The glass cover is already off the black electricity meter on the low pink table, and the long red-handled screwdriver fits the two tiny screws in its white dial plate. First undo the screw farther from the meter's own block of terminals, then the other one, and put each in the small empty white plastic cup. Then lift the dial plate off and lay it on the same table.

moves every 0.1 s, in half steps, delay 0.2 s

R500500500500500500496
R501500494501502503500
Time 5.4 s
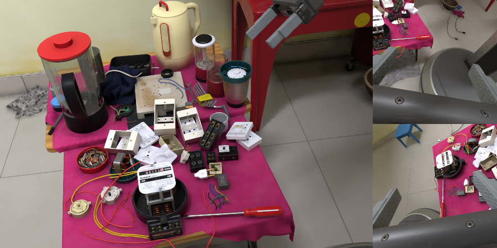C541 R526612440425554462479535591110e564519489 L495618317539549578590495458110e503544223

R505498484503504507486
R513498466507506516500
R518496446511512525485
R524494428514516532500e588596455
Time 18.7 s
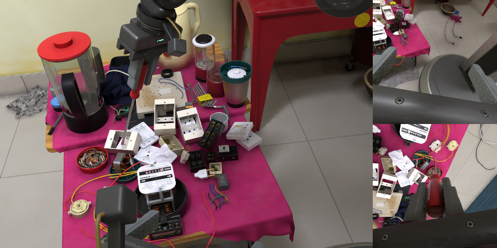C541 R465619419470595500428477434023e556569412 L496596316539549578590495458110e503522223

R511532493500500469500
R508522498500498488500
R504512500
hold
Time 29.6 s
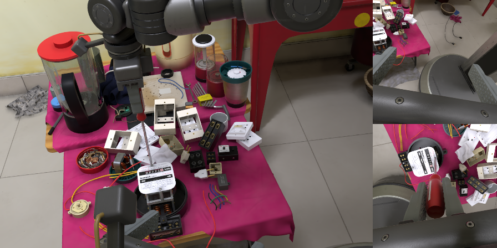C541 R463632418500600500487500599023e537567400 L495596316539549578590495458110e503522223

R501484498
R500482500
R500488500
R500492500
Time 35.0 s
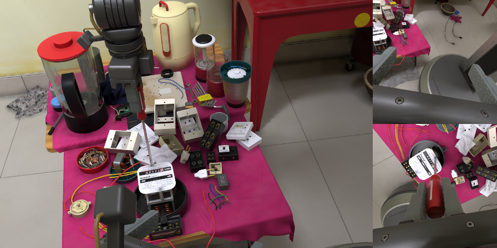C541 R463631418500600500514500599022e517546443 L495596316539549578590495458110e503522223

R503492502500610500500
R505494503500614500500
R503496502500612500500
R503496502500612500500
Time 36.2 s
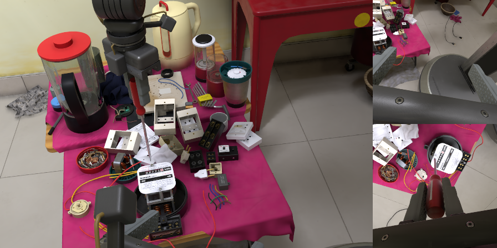C541 R465629419500600499562499422022e526558428 L495596317539549578590495458110e503522223

R503500495501612498500
R504500498501612498500
R499500497502612501500
R498498496501612503500
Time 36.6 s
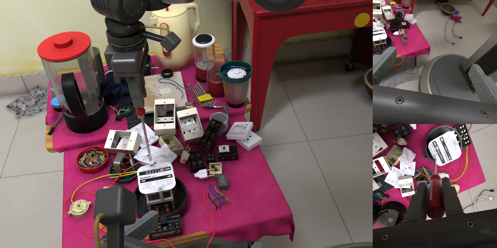C541 R465628418501600500483500402022e531565411 L495596316539549578590495458110e503522223

R498498496502612501500
R498498496502612501500
R497500498502612501500
R496500500500612500500
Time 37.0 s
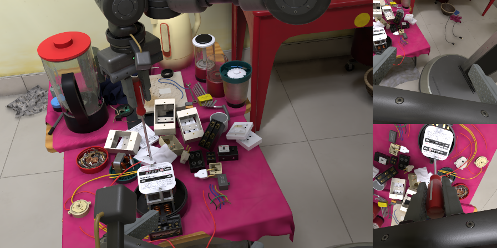C541 R465628417501600500415500447022e537567404 L495596316539549578590495458110e503522223

R495498501500612500500
R495498501502612501500
R497500501502612501500
R498500503502612501500
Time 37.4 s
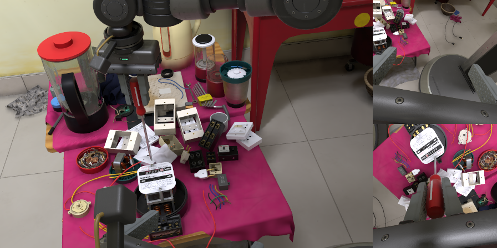C541 R464628417501600500404501529022e539568402 L495596317539549578590495458110e503522223

R498500503500612500500
R498498503500608500500
R498498503500598500500
R498498503502586501500
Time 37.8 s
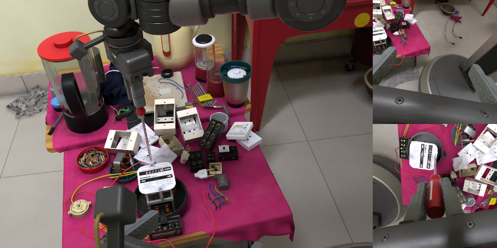C541 R463629418500600499457501590022e539568401 L495596316539549578590495458110e503522223

R499500502502560501500
R502500501501538498500
R502498501501518498500
hold
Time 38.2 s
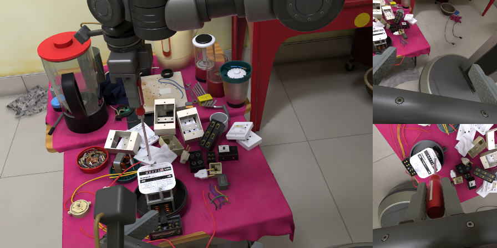C541 R463629418500600500512500599022e538568400 L495596316539549578590495458110e503522223

R500500500
hold
R500500500499496502500
R501506498499484502500
R499514497500474500500
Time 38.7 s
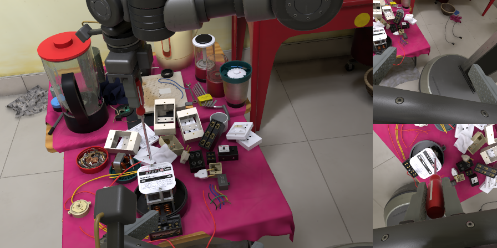C541 R463628418500600501517499599022e537567401 L495596316539549578590495458110e503522223

R498514499500482500500
R498510499500494500500
R500508500
R500508500
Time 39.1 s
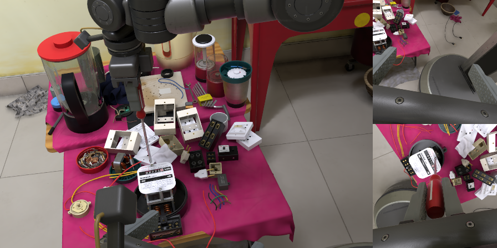C541 R463631418500600500504500600022e537567400 L495596316539549578590495458110e503522223

hold
hold
hold
R503498499
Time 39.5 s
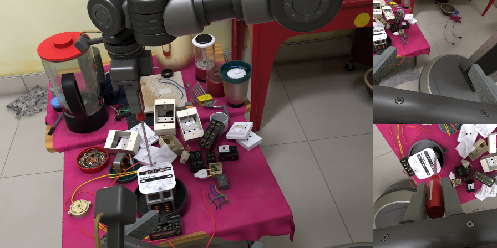C541 R463632418500600500504500600022e537567399 L495596316539549578590495458110e503522223

R504494500
hold
R500498500
R500504500
